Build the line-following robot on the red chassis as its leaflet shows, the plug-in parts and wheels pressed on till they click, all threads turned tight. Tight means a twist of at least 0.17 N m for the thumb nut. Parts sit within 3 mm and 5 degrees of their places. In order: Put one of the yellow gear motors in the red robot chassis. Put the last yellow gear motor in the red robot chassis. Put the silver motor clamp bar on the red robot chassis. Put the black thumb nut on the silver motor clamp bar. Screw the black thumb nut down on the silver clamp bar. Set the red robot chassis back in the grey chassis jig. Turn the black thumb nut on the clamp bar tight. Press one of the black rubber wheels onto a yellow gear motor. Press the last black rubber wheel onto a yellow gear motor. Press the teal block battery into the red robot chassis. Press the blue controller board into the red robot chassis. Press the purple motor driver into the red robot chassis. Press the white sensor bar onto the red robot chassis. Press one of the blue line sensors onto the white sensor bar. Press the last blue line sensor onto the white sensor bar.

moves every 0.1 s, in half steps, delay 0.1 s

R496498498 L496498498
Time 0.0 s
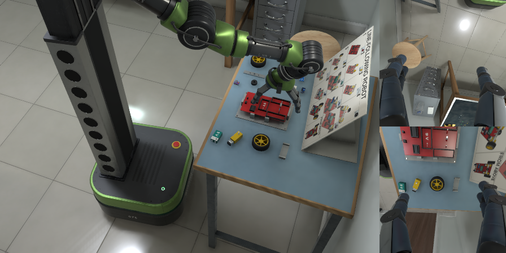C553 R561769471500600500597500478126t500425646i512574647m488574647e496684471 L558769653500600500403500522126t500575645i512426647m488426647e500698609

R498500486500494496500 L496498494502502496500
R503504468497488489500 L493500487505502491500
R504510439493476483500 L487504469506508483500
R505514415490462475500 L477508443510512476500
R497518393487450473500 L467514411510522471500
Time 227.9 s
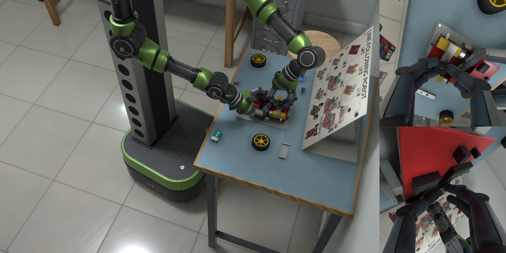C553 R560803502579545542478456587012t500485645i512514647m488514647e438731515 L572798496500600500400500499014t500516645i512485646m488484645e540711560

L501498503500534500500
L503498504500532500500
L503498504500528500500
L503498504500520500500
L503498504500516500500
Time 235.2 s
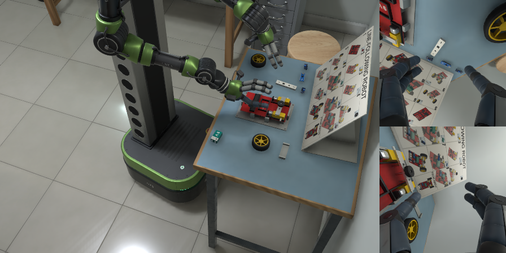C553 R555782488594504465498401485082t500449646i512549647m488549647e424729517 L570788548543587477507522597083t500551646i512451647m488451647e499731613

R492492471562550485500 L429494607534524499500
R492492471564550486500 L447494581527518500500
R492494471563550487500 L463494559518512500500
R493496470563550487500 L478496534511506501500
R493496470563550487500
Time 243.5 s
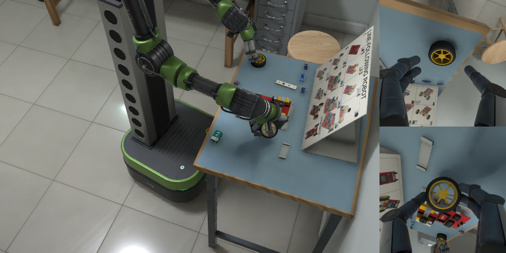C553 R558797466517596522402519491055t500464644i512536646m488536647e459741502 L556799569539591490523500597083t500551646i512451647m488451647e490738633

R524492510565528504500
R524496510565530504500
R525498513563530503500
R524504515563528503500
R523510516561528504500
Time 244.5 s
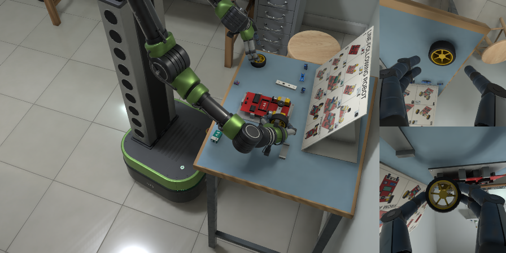C553 R567800473531553579407500537055t500464644i512536646m488536647e473734487 L556799569539591490523500597083t500551646i512451647m488451647e490738633

hold
hold
R499500502
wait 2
R501506503503498499500
R502512505505498498500
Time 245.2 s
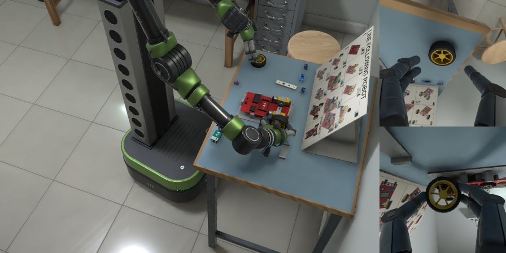C553 R567802474531553579407500537055t500464644i512536646m488536647e475733487 L556799569539591490523500597083t500551646i512451647m488451647e490738633

R504514506505496498500
R502514505505496498500t500537488
R503508504
hold
hold
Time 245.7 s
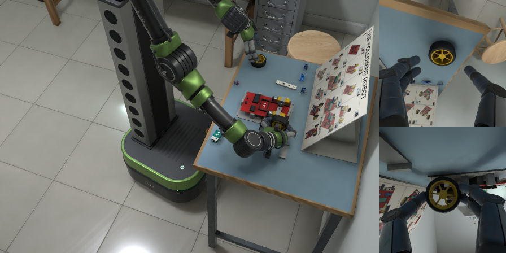C553 R568805475530549582406499535055t500464644i512536646m488536647e480730483 L556800569539591490523500597083t500551646i512451647m488451647e490738633

hold
hold
R496498500
hold
R496498503
R500498504
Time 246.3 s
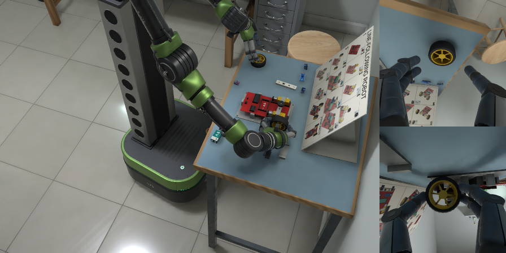C553 R568805475530549582406499535055t500464644i512536646m488536647e480730482 L556799569539591490523500597083t500551646i512451647m488451647e490738633

R502498510
R503498511
R503498513
R503498513
R503498513
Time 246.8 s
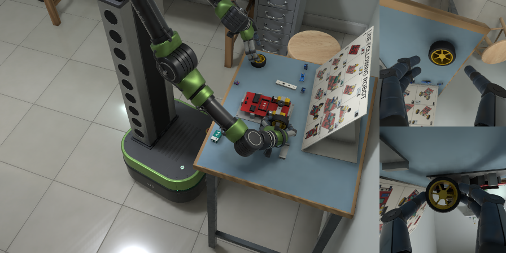C553 R569805477530549582406499535055t500464644i512536646m488536647e479730483 L556799569539591490523500597083t500551646i512451647m488451647e490738633

R503498511
R503498513
R503498515
R504498518
R505500521
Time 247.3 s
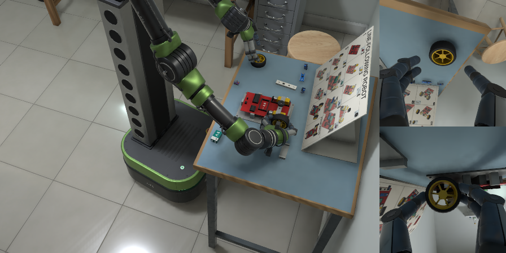C553 R569805477530550581406500535055t500463644i512536646m488536646e479731484 L556799568539591491523500597083t500551646i512451647m488451647e490738633

R506500523
R507500526
Rt500538486i500468491m500468491
hold
R501500516
R496500507
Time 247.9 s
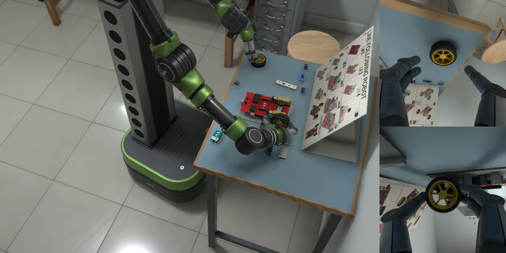C553 R570805478530550581406500535055t500464644i512536646m488536646e479731485 L556799568540591491523500597083t500551646i512451647m488451647e490738633

R495500502
R494500499
R496500500
hold
R497500501
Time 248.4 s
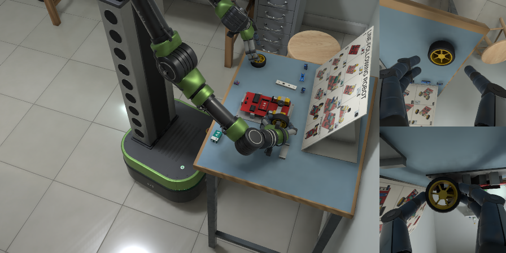C553 R569805478530550582406499535055t500464644i512536646m488536646e479731484 L556799569539591490523500597083t500551646i512451647m488451647e490738633

hold
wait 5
R498496499
hold
hold
hold
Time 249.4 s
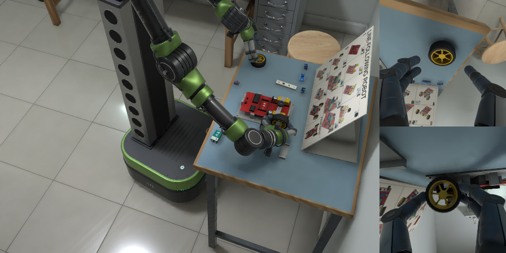C553 R569805477530549582406499535055t500464644i512536646m488536646e479731484 L556799569539591490523500597083t500551646i512451647m488451647e490738633

Rt500529491i500475494m500475494
Rt500510498i500491499m500491499
Rt500499500i500501500m500501500
Rt500498500i500502500m500502500
Rt500498500i500503500m500503500
Rt500497500i500504500m500504500
Rt500492501i500508500m500508500
Rm500506500
Rt500495501i500504500
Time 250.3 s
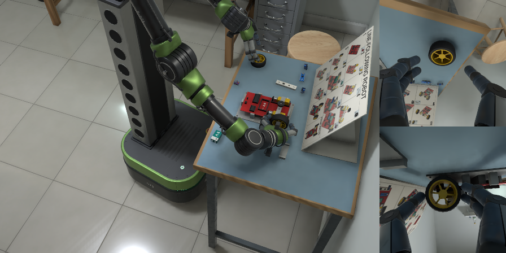C553 R569805477530549582406499535071t500456645i512544647m488544647e479731484 L556799569539591490523500597083t500551646i512451647m488451647e490738633

hold
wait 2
R488488480t500505500i500495500m500495500
R478476459498496499500
R466464444488486496500t500505500i500495500m500495500
R453456447475472492500t500503500
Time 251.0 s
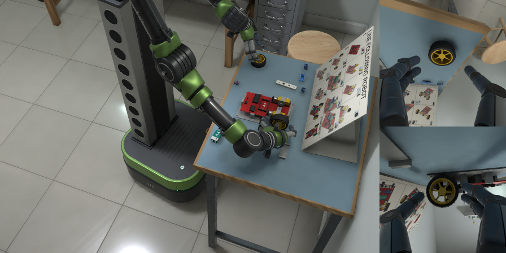C553 R567803473529550582406500534068t500457645i512542647m488542647e478731483 L556800569539591490523500597083t500551646i512451647m488451647e490738633

R434456466463458488500t500512498i500491499m500491499
R415460486456448484500t500504500i500497500m500497500
R406466499454444485500t500499500i500501500m500501500
R406470503452442484500i500503501
R409474507452440484500i500502500
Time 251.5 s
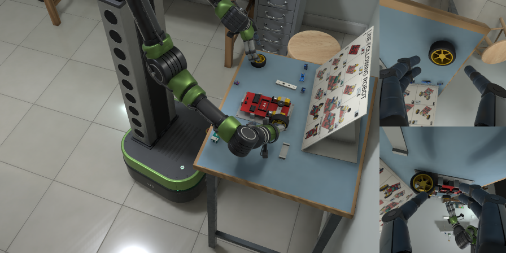C553 R552795467511570571401515501059t500462645i512538647m488538646e471735486 L556799569539591490523500597083t500551646i512451647m488451647e490738633

R410476508453440482500m500501500
R411480511453440482500
R410482512452440484500
R409486514450440483500
R409490516450440483500
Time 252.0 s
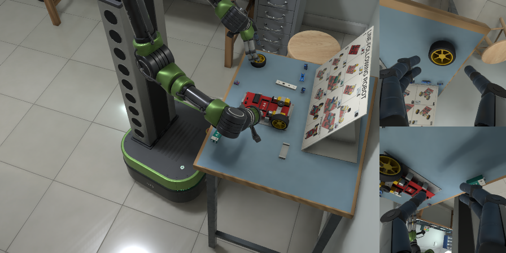C553 R533792468497590543413519454062t500460645i512539647m488539646e460740496 L556800569539591490523500597083t500551646i512451647m488451647e490738633

R408496518452440484500
R407504519454442485500
R418518519457448487500
R436530514463456488500
R461538511475470492500
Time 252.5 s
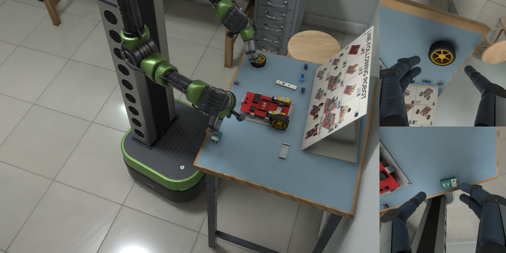C553 R515793470498600509441506419062t500460645i512539647m488539646e446743511 L556799569539591490523500597083t500551646i512451647m488451647e490738633

R479540505
R492530503494492499500
hold
hold
hold
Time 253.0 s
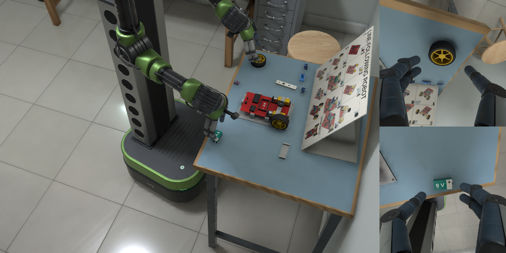C553 R511799470500600500450500413062t500460645i512539647m488539646e441743516 L556799569539591490523500597083t500551646i512451647m488451647e490738632

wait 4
R501500503
hold
hold
hold
R498484499
R498476499
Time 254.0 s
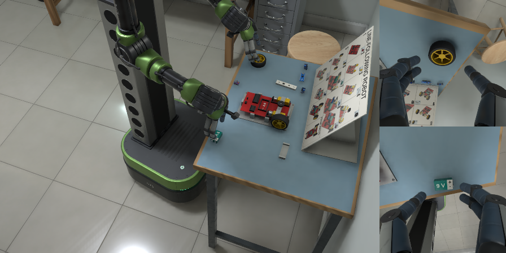C553 R511799471500600500450500413062t500460645i512539647m488539646e441743516 L556799569539591490523500597083t500551646i512451647m488451647e490738633

R500488500
R499510502
hold
R497512501
hold
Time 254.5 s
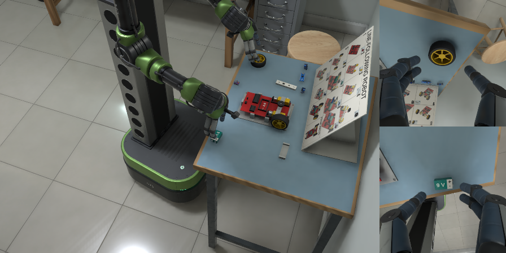C553 R511799471500600500450500413062t500460645i512539647m488539646e441743516 L556799569539591490523500597083t500551646i512451647m488451647e490738633

hold
hold
R499498502
L500504500
L503512499
L505522498
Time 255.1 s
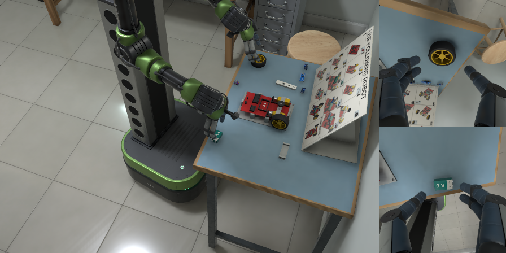C553 R511799471500600500450500413062t500460645i512539647m488539646e441743516 L556800569539591490523500597083t500551646i512451647m488451647e490738632

L508534497501502498500
L509542496
L508542497
L505538498
L503528499
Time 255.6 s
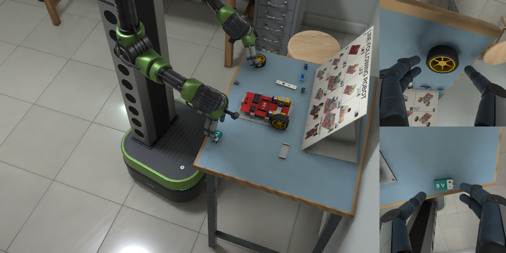C553 R511799471500600500450500413062t500460645i512539647m488539646e441743516 L558807568540591491524500597083t500551646i512451647m488451647e491739630

L503518499
L500510500
hold
hold
hold
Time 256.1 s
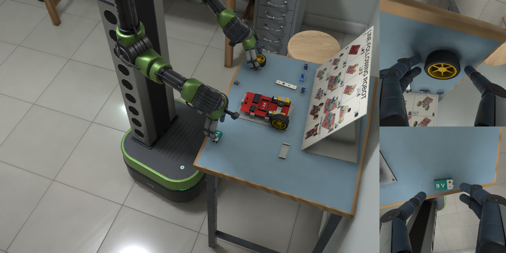C553 R511799471500600500450500413062t500460645i512539647m488539646e441743516 L558811568540591491524500597083t500551646i512451647m488451647e491739629

L499498502t500497500i500504500m500504500
Lt500496500i500505500
Li500505500m500504500
Lt500496500i500505500m500505500
Lt500496500i500505500m500505500
Lt500496500i500505500m500505500
Lt500496500i500505500m500505500
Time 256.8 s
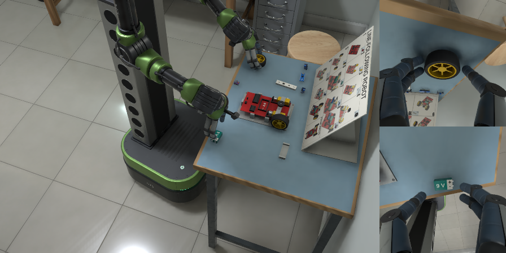C553 R511799471500600500450500413062t500460645i512539647m488539646e441743516 L559811568540591491524500597071t500545646i512458647m488457647e491739629

Lt500495500i500505500m500505500
Li500505500m500505500
Lt500495500i500505500m500505500
Lt500500499i500499500m500505500
Lt500493499i500505499m500505499
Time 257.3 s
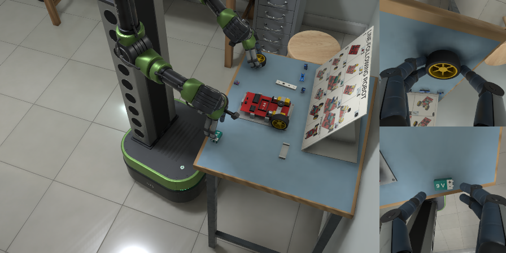C553 R511799471500600500450500413062t500460645i512539647m488539646e441743516 L559811568540591491524500597060t500540646i512463647m488464647e491739629

Lt500477495i500517497m500516497
Lt500463488i500528493m500527492
Lt500461486i500530492m500530491
Lt500461486i500533491m500532490
Lt500462486m500533490
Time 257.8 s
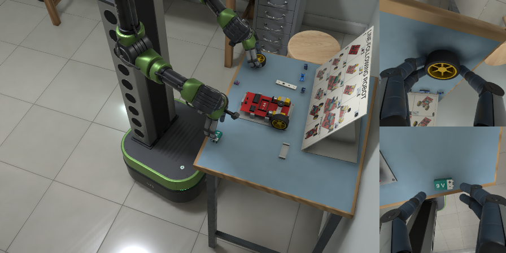C553 R511799471500600500450500413062t500460645i512539647m488539646e441743516 L559811568540591491524500597056t500537644i512464646m488465647e491739629

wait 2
L500482500497498501500
L501466498492494503500
L505454489480484508500
L512452481469474516500
L520454465459466522500
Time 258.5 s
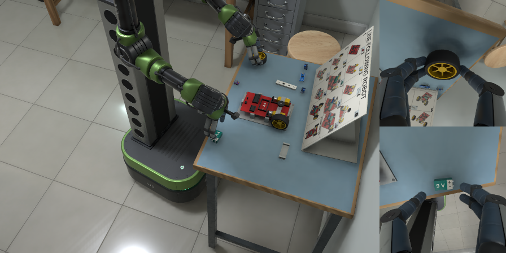C553 R511799471500600500450500413062t500460645i512539647m488539646e441743516 L559806567538591487518507598056t500537644i512464646m488465647e490739629

L528458454453462525500
L534462443449462530500
L536468438449462534500
L539472432448466536500
L540476431447468538500
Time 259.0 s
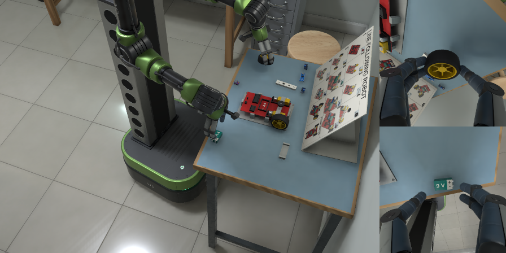C553 R511799471500600500450500413062t500460645i512539647m488539646e441743516 L565798555526589464487541591056t500537644i512464646m488465647e489741620

L541480429447472542500
L541484429448476545500
L542486427448480548500
L542490427451482551500
L540494426452486554500
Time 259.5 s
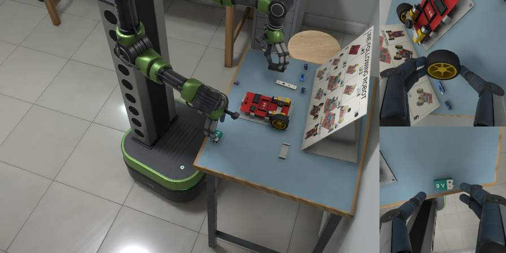C553 R511799471500600500450500413062t500460645i512539647m488539646e441743516 L574794539510576435456561565056t500537644i512464646m488465647e500743608

L539500428456488556500
L537504429461490559500
L533510432466490561500
L528516436473492565500
L522522444479492563500
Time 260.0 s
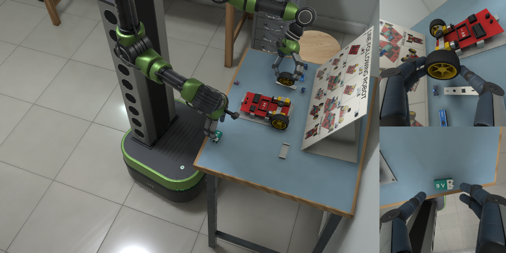C553 R511799471500600500450500413062t500460645i512539647m488539646e441743516 L581795524489553416426552543056t500537644i512464646m488465647e520741598

L513524457487494556500
L504526471495494545500
L497528480499496529500
L493528487
L493520492
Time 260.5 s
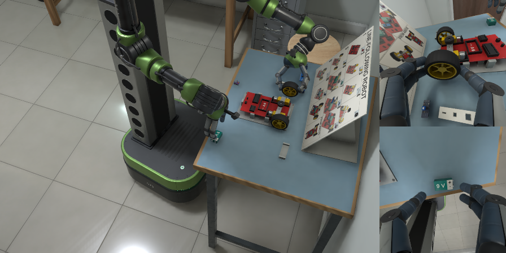C553 R511799471500600500450500413062t500460645i512539647m488539646e441743516 L584800516477540411411527536056t500537644i512464646m488465647e541734590

hold
hold
hold
hold
L498504499
L496508498
